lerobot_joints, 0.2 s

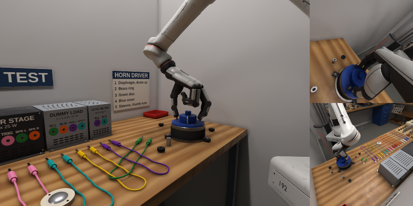R joints 50 33 88 -55 113 116, 314 -433 896, 0 1 -100, -95 31 1, 76, tips 21 18 177, 34 115 178, 9 115 178, -14 57 93, -30 56 84. Torso joints 465. Base. Camera 422 260 1038, 4 -99 -14, -100 -4 0
{"j1.pos": 49.6, "j2.pos": 32.7, "j3.pos": 87.7, "j4.pos": -55.5, "j5.pos": 113.2, "j6.pos": 115.7, "grip.pos": 56, "thumb_x.pos": 21.2, "thumb_y.pos": 17.7, "thumb_z.pos": 176.5, "index_x.pos": 33.7, "index_y.pos": 115.0, "index_z.pos": 178.0, "middle_x.pos": 9.3, "middle_y.pos": 115.2, "middle_z.pos": 177.8, "ring_x.pos": -14.0, "ring_y.pos": 57.2, "ring_z.pos": 93.5, "little_x.pos": -30.5, "little_y.pos": 55.7, "little_z.pos": 84.1, "t1.pos": 464.9, "forward.pos": 0.0, "left.pos": 0.0, "turn_left.pos": 0.0}

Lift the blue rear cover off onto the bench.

{"j1.pos": 49.6, "j2.pos": 33.1, "j3.pos": 88.2, "j4.pos": -54.7, "j5.pos": 111.7, "j6.pos": 116.8, "grip.pos": 56, "thumb_x.pos": 21.2, "thumb_y.pos": 18.1, "thumb_z.pos": 176.5, "index_x.pos": 33.7, "index_y.pos": 115.2, "index_z.pos": 178.0, "middle_x.pos": 9.3, "middle_y.pos": 115.3, "middle_z.pos": 177.8, "ring_x.pos": -14.2, "ring_y.pos": 57.8, "ring_z.pos": 93.4, "little_x.pos": -30.2, "little_y.pos": 55.8, "little_z.pos": 84.2, "t1.pos": 465.0, "forward.pos": 0.0, "left.pos": 0.1, "turn_left.pos": 0.0}
